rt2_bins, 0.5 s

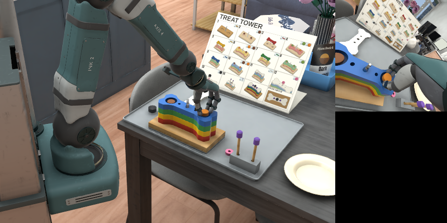R 484 140 125, -1 0 -100, 96 28 -1, 22, tips 16 28 124, 24 66 125, 7 65 125. Base. Camera -29 -864 834, 30 79 -54, 94 -35 2

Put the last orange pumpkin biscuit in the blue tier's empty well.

0 128 128 128 128 128 128 167 128 121 129 128 133 128 128 134 129 128 128 128
